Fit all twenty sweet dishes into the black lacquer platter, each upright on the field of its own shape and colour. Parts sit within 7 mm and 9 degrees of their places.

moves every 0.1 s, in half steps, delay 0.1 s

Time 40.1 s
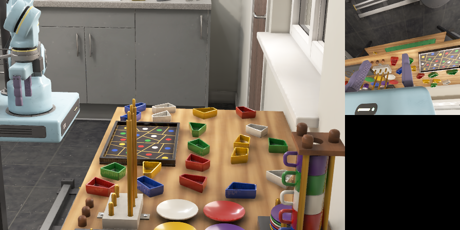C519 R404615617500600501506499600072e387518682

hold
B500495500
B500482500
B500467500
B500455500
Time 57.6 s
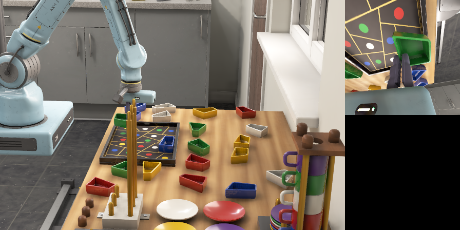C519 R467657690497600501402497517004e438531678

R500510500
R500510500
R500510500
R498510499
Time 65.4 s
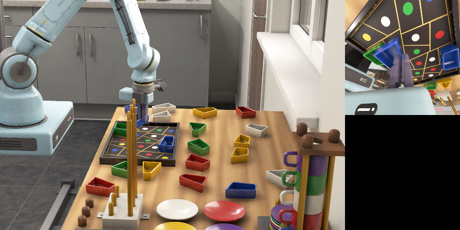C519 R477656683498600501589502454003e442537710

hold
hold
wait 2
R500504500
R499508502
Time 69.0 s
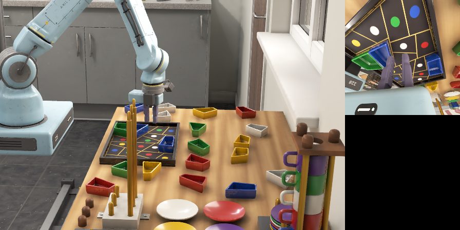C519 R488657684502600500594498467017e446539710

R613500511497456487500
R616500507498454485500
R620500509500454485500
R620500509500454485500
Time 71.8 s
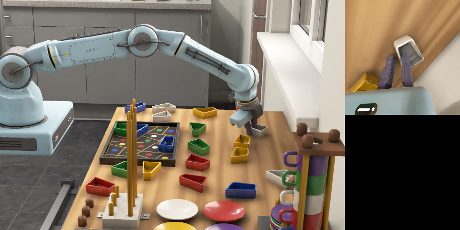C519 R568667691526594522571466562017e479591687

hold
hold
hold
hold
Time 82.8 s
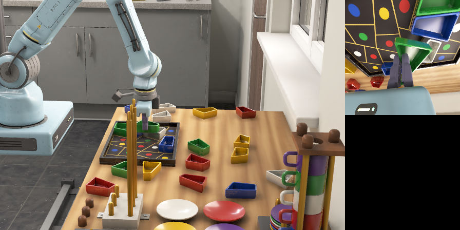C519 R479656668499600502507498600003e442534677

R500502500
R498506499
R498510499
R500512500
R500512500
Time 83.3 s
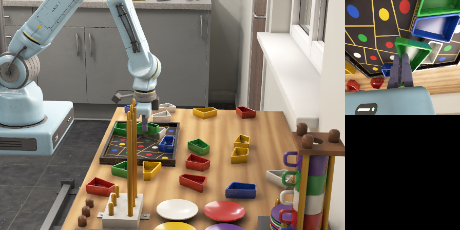C519 R479658668499600502507498600003e442535677

R499510502
R499508502
R501510504
R501510504
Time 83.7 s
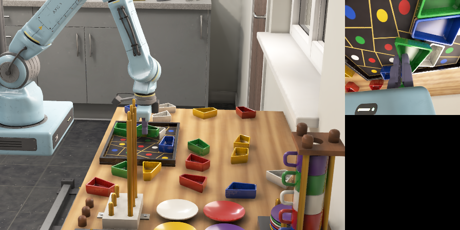C519 R479660668499600502507498600003e444536676

R499510504
R499510502
R501510502
R501510502
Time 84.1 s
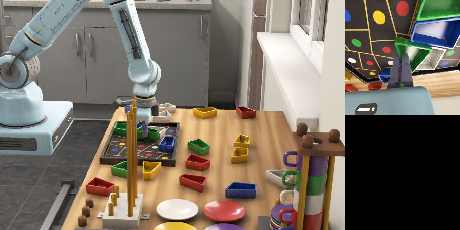C519 R479663669499600502507498600003e446538676

R499512502
R500510500
R500506500
R500502500
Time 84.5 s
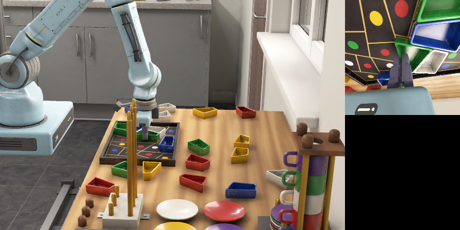C519 R479665669499600502507498600003e447539676

R500502500500500500510
R500502500500500500507
hold
hold
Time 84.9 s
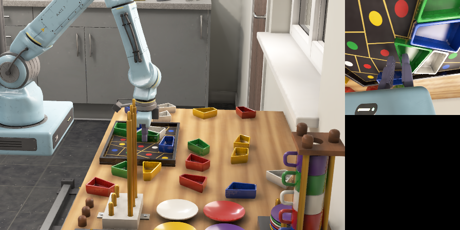C519 R479665669499600502507498600014e448539676

hold
hold
R499488502
R499476504
R499472504
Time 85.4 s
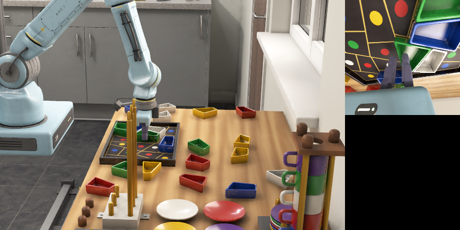C519 R479663670500600502507498600013e447539676

R500476506
R505480520500496500500
R510486540500494500500
R517494567500492500500
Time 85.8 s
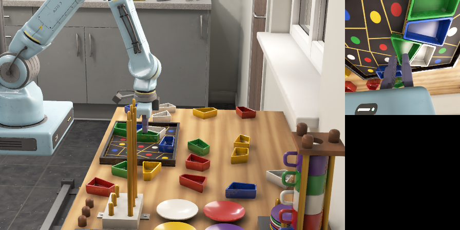C519 R480658674500600502505498600013e443535680

R518498590499488502500
R520500607498486501500
R524500615498484499500
R525500617500484500500
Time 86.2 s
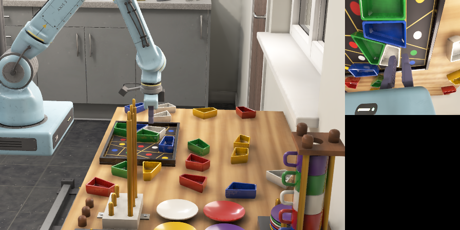C519 R484658693499600501496499600013e445536691

R524500617500484500500
R522502616500484500500
R522502616500486500500
R524504615500486500500
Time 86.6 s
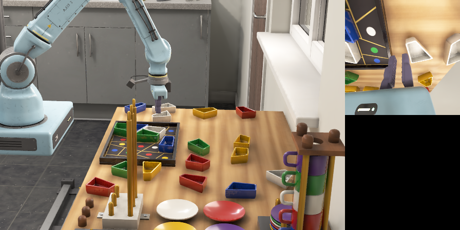C519 R489658718499600500485499599013e446538707

R523506610500486500500
R519508595500486500500
R514508575501490498500
R510508546501494498500
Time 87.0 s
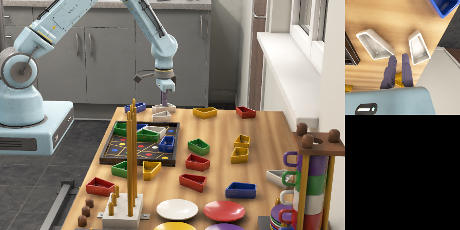C519 R493660740499600500474500597013e447544720

R506506522
R502502507
hold
R500500500
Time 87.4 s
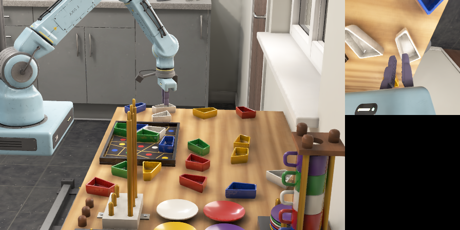C519 R494661745499600500473500596013e447547724

hold
R500502500
R501510498
R501518498
R501526498
R501526498
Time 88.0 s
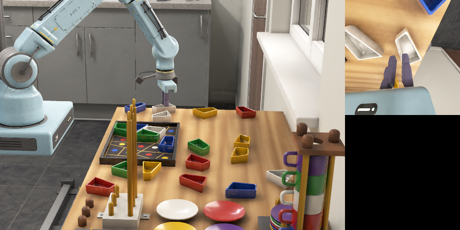C519 R495663745499600500473500596013e448548724

R501520498
R501510496
hold
hold
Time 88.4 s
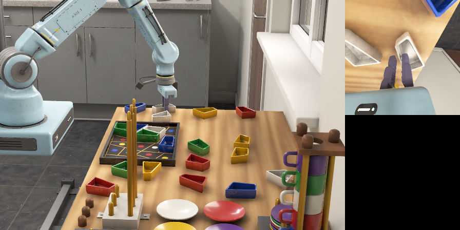C519 R495667744499600500473500596013e450550725

R500500500500500500487
hold
hold
hold
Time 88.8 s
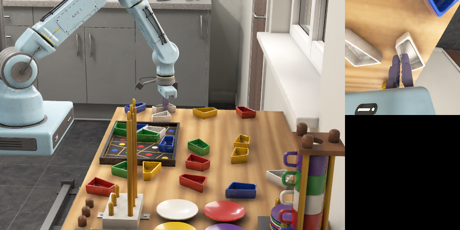C519 R495667744499600500473500596004e451550725

hold
hold
R500486500
R498468499
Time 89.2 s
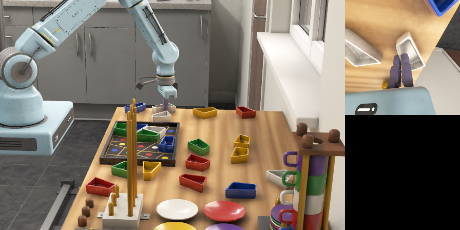C519 R495667744499600500473500596003e451550725

R498458499
R499458496500504500500
R499462481500516500500e479476494
R494470461500530500500
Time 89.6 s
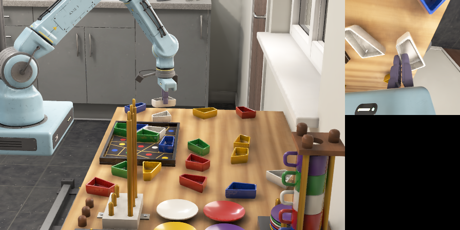C519 R495659743499600500474500597003e447545723

R489482435500552500500
R487492411500570500500
R487498397502582501500
R484500392502586501500
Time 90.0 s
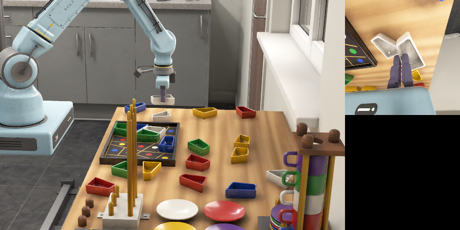C519 R493655730500600500511500599003e443540719

R484500387500590500500
R483500389500588500500
R484500387500590500500
R484500387500590500500
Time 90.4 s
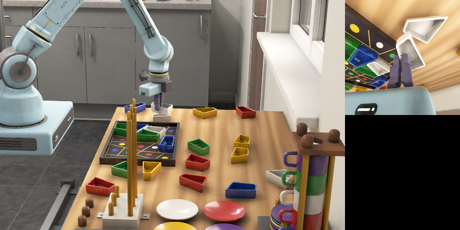C519 R489655706500600501570499571003e443537711

R483500389500588500500
R486500388500588500500
R484502387500588500500
R484506394501584498500
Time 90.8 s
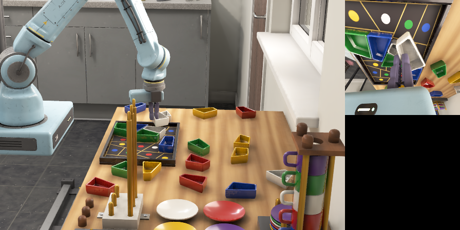C519 R486655682501600501599499510003e445537704

R486506409498574499500
R489506426498558499500
R494504455500536500500
R496504476500518500500
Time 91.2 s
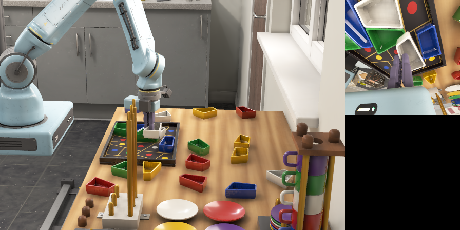C519 R483656662501600499590498456003e449540698

hold
hold
R499500502500500500500
hold
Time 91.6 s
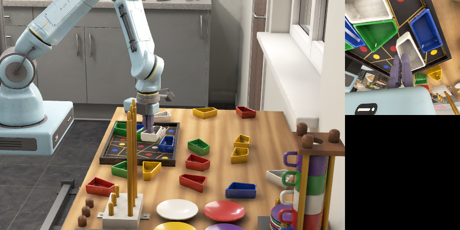C519 R483657659501600499586498448003e450541696

R500500500
R501504498
R502508499
R502510501
R500512500
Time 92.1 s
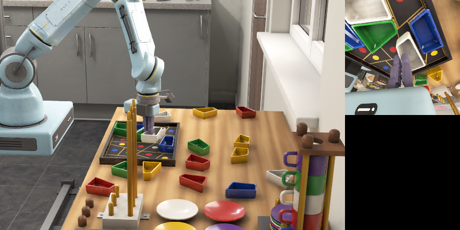C519 R483658659501600499586499449003e451541696

R500512500
R502510501
R501508502
R501510502
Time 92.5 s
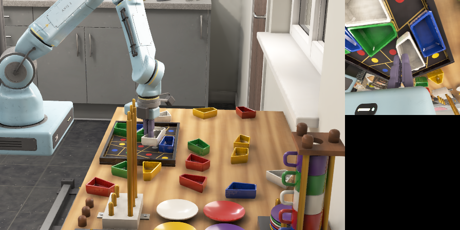C519 R483660659501600499586499449003e452543696

R502510501
R504510501
R503510503
R501512502
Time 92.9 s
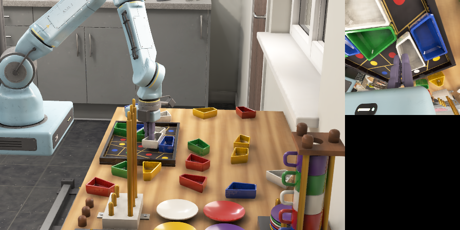C519 R484662659501600499586499448003e453544695

R500512500
R500508500
R500506500
hold
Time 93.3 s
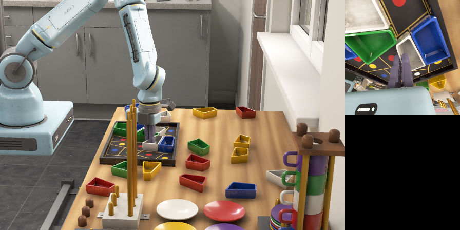C519 R484665659501600499586498449003e455545695

R500502500500500500510
R500502500500500500507
hold
hold
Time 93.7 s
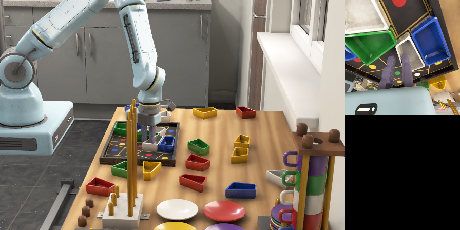C519 R484665659501600499586498449014e455546694

hold
hold
R502488499
R505478497
R504474499
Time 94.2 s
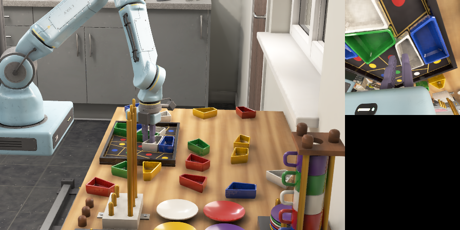C519 R484663659501600499586498449013e454545695

R504476499500496500500
R518480497500482500500
R535486493500464500500
R560494492501440502500
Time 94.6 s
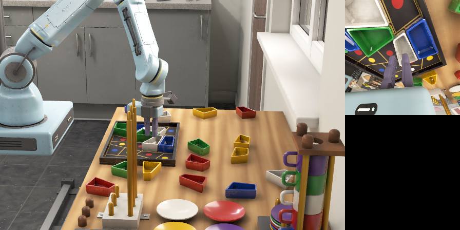C519 R487659659501600499590498457013e452543696

R580500489501418502500
R596506485499404502500
R597506486500402500500
R584508488500414500500
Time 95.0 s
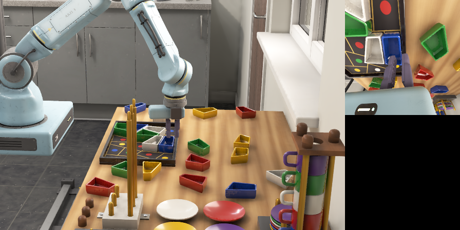C519 R505659656500600500598500518013e457548689

R569508490500430500500
R545508494500454500500
R521506498500478500500
R506502500500492500500
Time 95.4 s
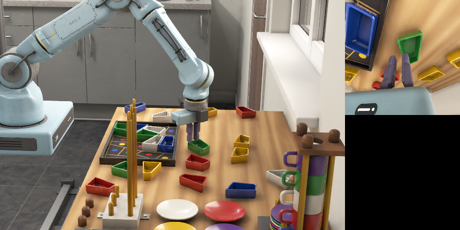C519 R518661654499600501580500560013e463556682

R502500501
hold
hold
R500510500
R500520500
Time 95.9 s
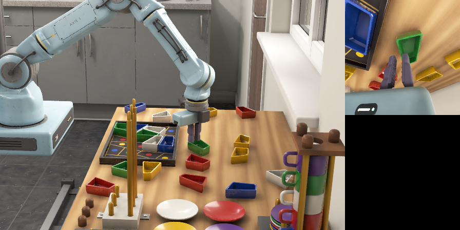C519 R518661654499600501579500561013e463556681

R500528500
R500528500
R499520498
R499510498
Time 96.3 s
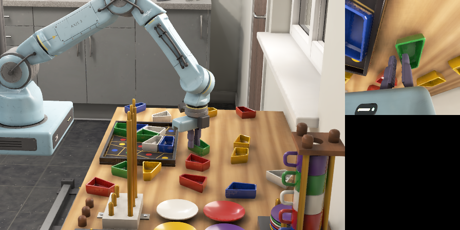C519 R518666654499600501579500561013e465559680

hold
R498500499
R498500499500500500487
hold
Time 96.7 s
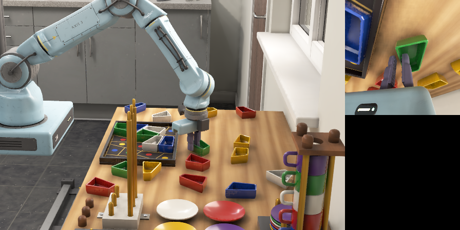C519 R518667654499600501579500561013e465560680

hold
hold
hold
hold
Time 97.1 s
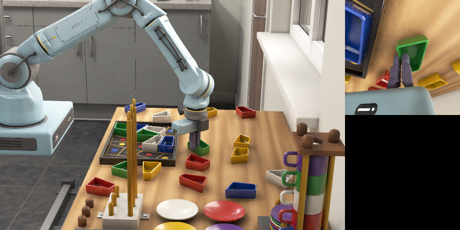C519 R518667654499600501579500561003e465560680

hold
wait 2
R500484500
R500468500
R500458500
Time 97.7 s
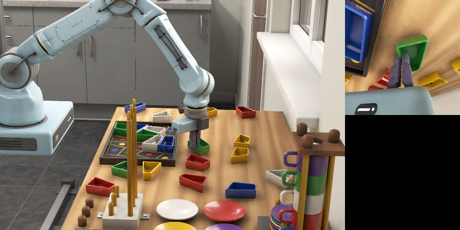C519 R518665654499600501579500561003e465559680

R499458502500496500500
R495464511500484500500
R488470522500468500500
R479482538500444500500
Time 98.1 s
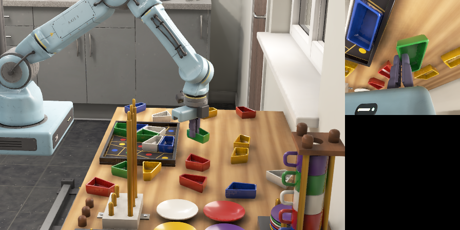C519 R517657655499600501574500568003e461554681

R472492548501424498500
R468498555501414498500
R466498561500408500500
R466500563500404500500
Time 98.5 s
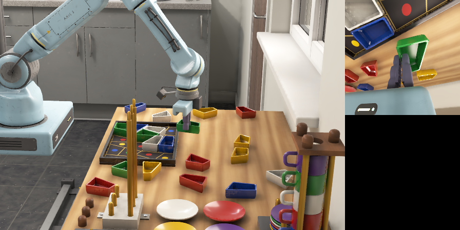C519 R511655666500600501524499597003e456547681

R466500561502406501500
R466500561502406501500
R466500563502404501500
R466502563502406501500e487488509
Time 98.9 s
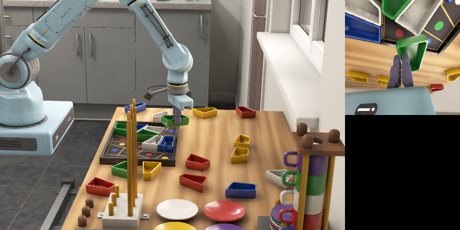C519 R503655680499600501454498589003e451542680

R466504561501408502500e491490510
R471506552499420502500
R477506539500438500500
R486504527502460501500
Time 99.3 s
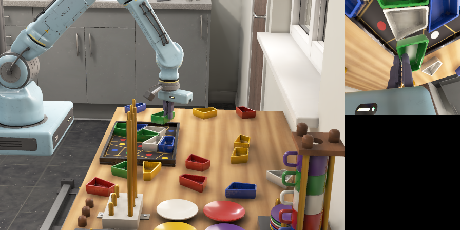C519 R496656692497600501410497543003e449540682

R494504515502480501500
R499502504500494500500
hold
R500500500500500500500
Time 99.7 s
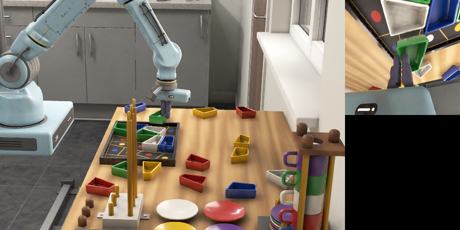C519 R495657695497600501405497530003e449540682

hold
hold
R500504500
R498508499500498500500
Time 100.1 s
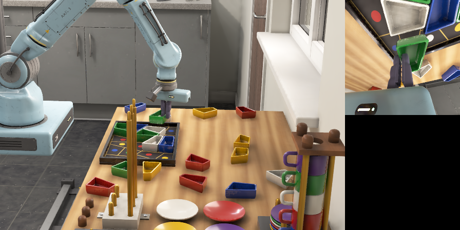C519 R495657695497600501405497530003e449540682

R498512499
R500512500
R498510499
R496508499
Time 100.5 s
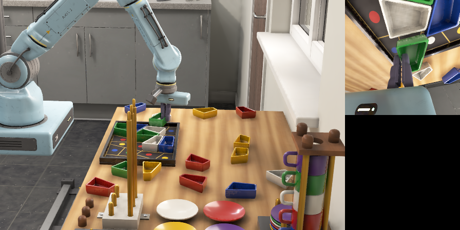C519 R495659695497600501404497529003e451541682

R497508497
R497508497
R496508499
R498510499
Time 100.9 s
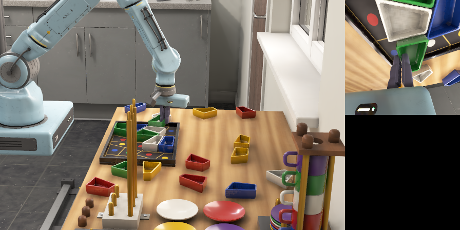C519 R494661694497600501404497529003e451542682

R500512500
R500510500
R500510500
R500510500
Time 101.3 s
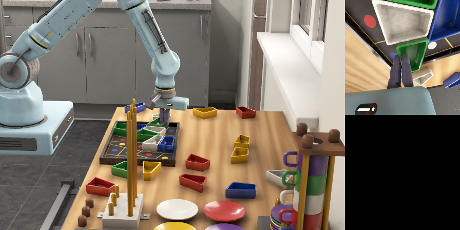C519 R494663694497600501404497529003e453543682

R500508500
R499504502
R500502500
R500502500500500500510
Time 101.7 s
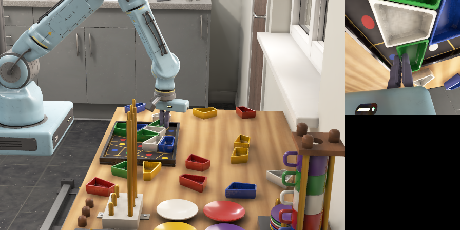C519 R494665694497600501404497529003e454544683

R500502500500500500507
hold
hold
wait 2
R498488501
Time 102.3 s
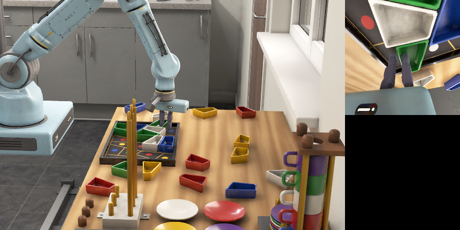C519 R494665694497600501404497529013e454545683

R496476501
R498470501
R505472504500502500500
R520478510502508499500
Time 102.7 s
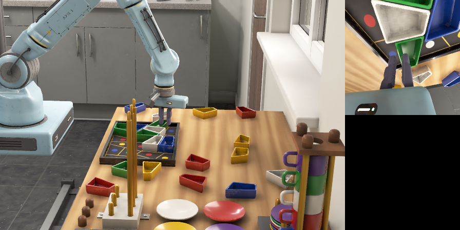C519 R493661694497600501404497529013e451542682

R538486519505514497500
R566494533507524498500
R588498548510534494500
R603500556512540493500
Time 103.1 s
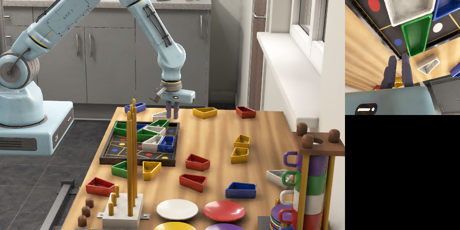C519 R502658699499600504408497539013e453543683

R609500557513542491500
R614500559511544491500
R612500558510544488500
R614500559510544488500
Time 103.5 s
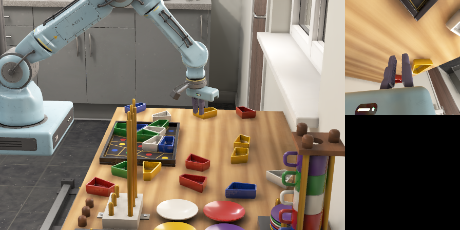C519 R525658711507599512424498565013e462554690

R613502556508544488500
R611504558506544485500
R603506556506540487500
R594508549506536487500
